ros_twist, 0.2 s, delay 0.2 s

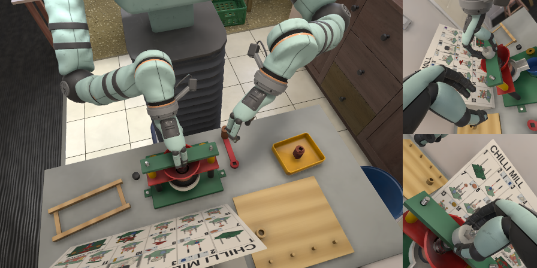R 469 -78 195, 0 -1 -100, 100 1 0, 24, tips 12 18 104, 18 55 105, 4 54 104. L 470 70 250, 0 0 -100, -51 86 0, 34, tips 13 -16 105, 18 -63 105, 3 -62 105. Base. Camera 754 -83 734, -52 11 -85, 25 97 -3

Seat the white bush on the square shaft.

right_twist: {linear: {x: 0.000, y: 0.000, z: 0.000}, angular: {x: 0.00, y: 0.00, z: 0.00}}
right_gripper: {position: 0.010}
right_thumb: {thumb_x: -0.007, thumb_y: -0.087, thumb_z: 0.029}
right_index: {index_x: 0.004, index_y: 0.058, index_z: 0.021}
right_middle: {middle_x: 0.002, middle_y: 0.026, middle_z: 0.009}
left_twist: {linear: {x: 0.000, y: 0.000, z: 0.000}, angular: {x: 0.00, y: 0.00, z: -0.02}}
left_gripper: {position: 0.043}
left_thumb: {thumb_x: 0.000, thumb_y: 0.025, thumb_z: 0.000}
left_index: {index_x: -0.005, index_y: -0.025, index_z: 0.000}
left_middle: {middle_x: 0.000, middle_y: -0.027, middle_z: 0.000}
cmd_vel: {linear: {x: 0.000, y: 0.000}, angular: {z: 0.00}}
